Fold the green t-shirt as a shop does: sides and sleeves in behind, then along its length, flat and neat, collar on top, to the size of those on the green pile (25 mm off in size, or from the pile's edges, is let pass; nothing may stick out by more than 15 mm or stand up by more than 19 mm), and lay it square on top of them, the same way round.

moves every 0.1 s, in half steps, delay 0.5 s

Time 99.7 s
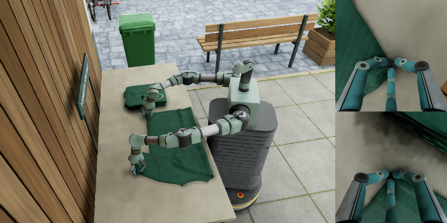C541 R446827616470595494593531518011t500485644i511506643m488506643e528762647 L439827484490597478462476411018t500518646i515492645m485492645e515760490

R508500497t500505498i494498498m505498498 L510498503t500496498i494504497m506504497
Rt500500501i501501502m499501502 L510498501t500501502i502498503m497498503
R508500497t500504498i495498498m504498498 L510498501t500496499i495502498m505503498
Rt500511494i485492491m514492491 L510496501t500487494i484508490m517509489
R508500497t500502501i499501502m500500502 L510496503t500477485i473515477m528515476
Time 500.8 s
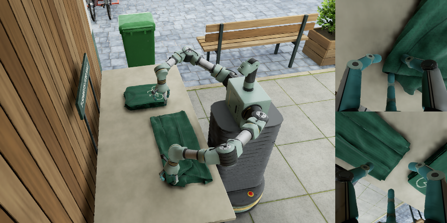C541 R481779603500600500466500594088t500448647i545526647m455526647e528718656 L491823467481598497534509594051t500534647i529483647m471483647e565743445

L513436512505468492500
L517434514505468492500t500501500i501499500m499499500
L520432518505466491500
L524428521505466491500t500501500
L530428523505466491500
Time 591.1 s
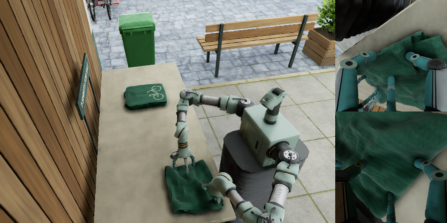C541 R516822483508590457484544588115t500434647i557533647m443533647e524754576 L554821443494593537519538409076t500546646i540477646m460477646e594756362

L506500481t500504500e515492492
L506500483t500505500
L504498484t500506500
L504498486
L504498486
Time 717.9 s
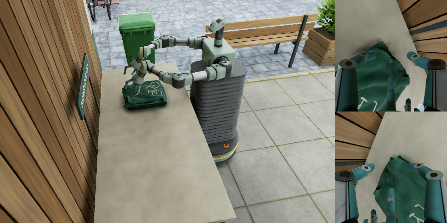C541 R411784698446583491582555514084t500449646i543525647m457525647e484741761 L420784644446583491418445486083t500550647i543475647m457475647e511744612

R566458524501500488500t500497500i503501500m497502500 L571458498501500488500t500503500i503498500m497498500
R562464523501500490500t500494500i506503500m494503500 L566464499501500490500t500506500i505497500m495497500
R558468521503500490500t500498500i502501500m498501500 L562466501501500490500t500502500i502499500m498499500
R552474518503500492500t500495500i505503500m496503500 L556472502501500492500t500505500i505497500m495497500
R547476513501500492500 L550476504501500492500
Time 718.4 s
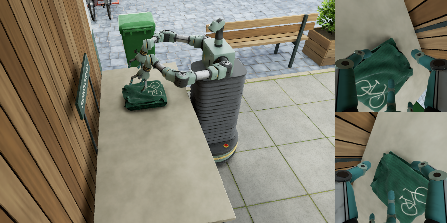C541 R424773704453588492586548515101t500442646i550529647m450529647e486732769 L434774642453588492414452485100t500558647i550471647m450471647e516736604

R533484510 L536484502
hold
R510496503
hold
hold
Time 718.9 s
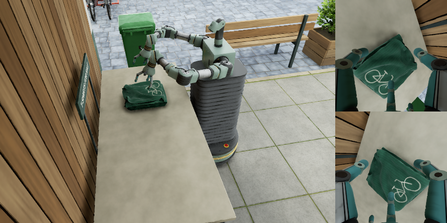C541 R435767708458591493589543516114t500435647i557533647m444533647e489725776 L447767642458591493411457485114t500565647i557467647m443467647e520728598

hold
hold
hold
hold
R504496498
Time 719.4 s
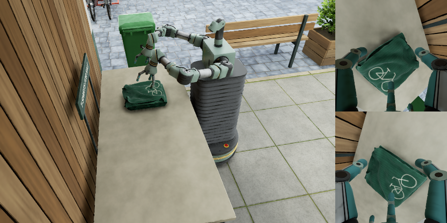C541 R438766709460591493590541515118t500433647i558534647m443534647e490723777 L450766643460591493410459485118t500567647i558466647m442466647e521726597

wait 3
R510500499500500502500t500501500i498499500m501499500 L510502503500500502500t500499500i498501500m502501500
R518504498t500503500m502498500 L517506506t500494500i495503500m504502500
R526510499500500504500t500506500i497498500m504498500 L525510509500500504500t500497500i498501500m501501500
R532512498500500504500t500512500i489494501m512493501 L531514512500500504500t500496500i496502500m504502500
R536516498499500506500t500503500i497498500m503498500 L533516512499500506500t500487500i484509500m517510500
R539518496499500506500t500501500i495497500m505497500 L535520514499500506500t500498500i497502500m503502500
R541522497499500506500t500511500i484491499m516490499 L536522516499500506500t500500499i499500499m501501499
R543524497499500506500t500501500i497499499m502499499 L540524517499500506500t500503499i501499499m499499499
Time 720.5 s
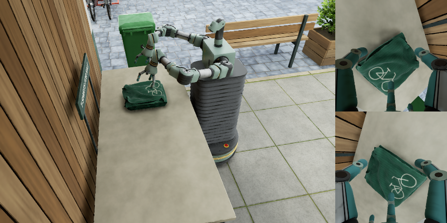C541 R439766709459591493590541515116t500434647i557533647m443533647e490723778 L450766643459591493410459485114t500565647i557467647m443467647e521726596

R545526497499500506500t500501500i500500499 L540526517499500506500t500499500
R545528495499500508500t500501500i496498499m503499499 L542528519499500506500t500496500i496503500m504502500
R547530495499500508500t500509500i487492499m513493499 L542530519499500508500t500494500m504502500
R547532495499500508500t500504500i497498500m503498500 L544532519499500508500i495503500m504503500
R549534495497500508500i501500500m499500500 L544534519499500508500t500497500i495502500m504503500
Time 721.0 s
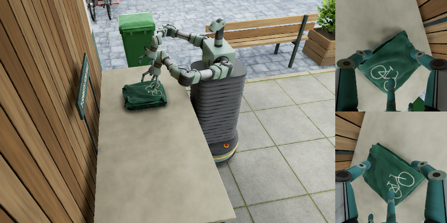C541 R446770708456590492588545515094t500443647i548527647m454527647e490724780 L456770645456590492412455485098t500558647i549472647m451472647e523727594

R549536495497500508500t500504500i502501501m498501501 L544536519499500508500t500494500i495502500m504503500
R547538495497500508500t500504500i495497500m505497500 L542538519499500508500t500496500i496503500m504502500
R545538495499500508500t500511498i485491497m515491497 L542538519499500508500t500492500i496503500m504502500
R545540495499500508500t500505500i497498500m503498500 L540540519499500508500t500495500i496503500m504502500
R543540495499500508500t500504500i497498500m503498500 L540540519499500508500t500495500i496502500m504502500
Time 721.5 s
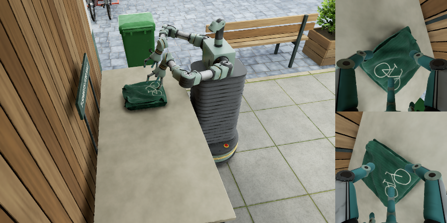C541 R454776708452587492586549515074t500451647i537521646m463522646e491726782 L464776649452587492414451485089t500553646i545474646m455474647e524730591

R543540495499500508500t500510499i490495498m510494498 L538540518499500508500t500495500i496502500m504502500
R541540495499500508500t500502500i500500501m500500501 L536540518497500508500t500495500i496502500m504502500
R539540494499500508500t500506499i494497499m506497499 L534540518499500508500t500495500i496502500m504502500
R537540496499500508500t500501501i504502502m496502502 L532540518499500508500t500495500i496502500m504503500
R533540496499500508500i502501501m498501501 L530540516499500508500t500495500i496502500m504503500
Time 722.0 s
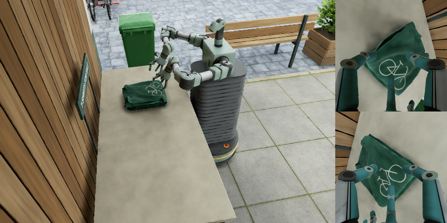C541 R462784706447584491583554514059t500459646i531517645m469518645e490729782 L472784652447584491417446486074t500545646i539478646m460477647e524733591

R531540495497500508500t500501501i501501501m499501501 L528540515499500508500t500495500i496503500m504503500
R529540495t500502499i496498499m504498499 L525538513497500508500i496503499m504502499
R527536497499500506500t500503500i498499500m502499500 L523536513t500491497i488507496m513507496
R525534497499500506500t500504499i495497499m505497499 L521534510499500506500t500498500i498501500m503501500
R523530497499500506500t500502500i500500501m500500501 L521532510499500506500t500496499i495502499m505503499
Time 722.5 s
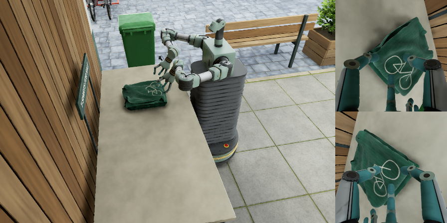C541 R470792705442581490580558514050t500465646i527516646m473516646e488732778 L478792656442581490420442486061t500538646i534481647m466480647e522737593

R521528496t500503500i495497499m505497499 L519528508t500491498i490506497m510506497
R518524498500500504500t500500501i501501500m499501500 L515524508500500504500t500499500i498501500m502501500
R512516499 L511516505t500504502i504498502m496498502
R508508499
Li505497502m495497502
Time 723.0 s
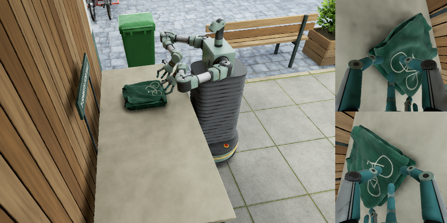C541 R474800705439578490577562513046t500468646i527515646m473515646e487738774 L482800658439578489423438487040t500529645i524486644m476486645e520742596

hold
hold
R502504500i501500500m499500500 L502504500t500501500i501499500
R500510500500500498500t500498499i502501500m498501500 L500510500500500498500t500502500i502499500m499499500
R498518500500500496500 L500518500500500496500
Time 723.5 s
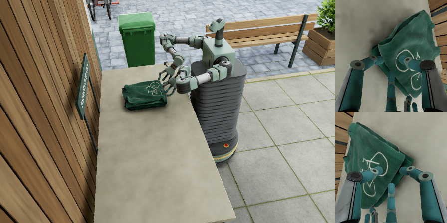C541 R477804704437577489576564513045t500469647i526515646m474515646e486741771 L485805659437577489424436487041t500530646i524486646m475486646e519746598

R496522500501500494500t500498500 L498522500501500494500t500502500i502499500m498499500
R494526499501500494500 L498526500501500492500
R494526499501500492500t500499500i501500500m499501500 L498526500501500492500m498499500
R496524500t500499500 L500524500501500492500
R496520500501500494500 L500520500
hold
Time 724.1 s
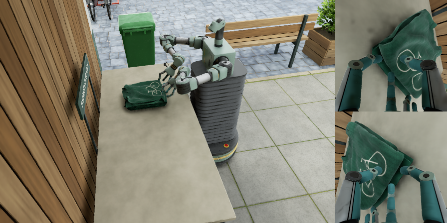C541 R477806704438577489576563513049t500468646i528516646m472516646e486743772 L485806659437577489424437487048t500532647i528484647m473484647e519747598

hold
hold
Rt500503500i498499500m502498500 Lt500499500i499500500m501501500
R502498500t500505499i494497498m506496498 L502498500t500495498i495503498m506503498
Rt500502500i498499500m502499500 L500498500t500498500i498501500m502501500
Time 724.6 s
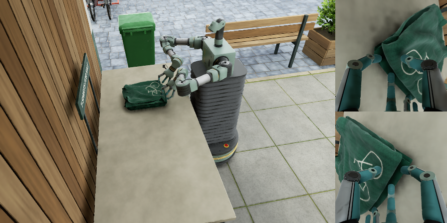C541 R476812704441580490579560513051t500466646i529516646m471517646e486747773 L484812659441580490421440486051t500534647i529483647m471483647e519751597

Rt500506499i493496498m507496498 Lt500495499i495503498m506503498
Rt500499501i502501501m498501501 Lt500501501i501500501m499500501
R502498500m498501501
Rt500499500i502501501m498501501 Lt500501501i502499501m499499501
Rt500504499i495497499m505497499 L502498500t500496499i496502499m505503499
R500498498t500504500i498499500m502499500 Lt500496500i497501500m503502500
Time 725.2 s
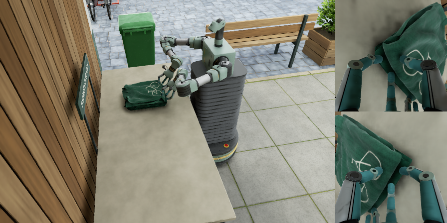C541 R475813704442581490580559513044t500470646i525515645m474515645e486748773 L484813659442581490420441487044t500530646i526485646m474485646e519752597

R500500498t500505499i495497498m506497498 L500500500t500494498i493504498m507504498
Rt500513495i484491493m516491493 Lt500487495i484509493m516509493
Rt500503499i496498499m504498499 Lt500498499i497502499m503502499
R502498500t500508497i490494496m509494496 Lt500494498i493504497m508504497
Rt500493503i507504504m493504504 Lt500504503i506497504m493496504
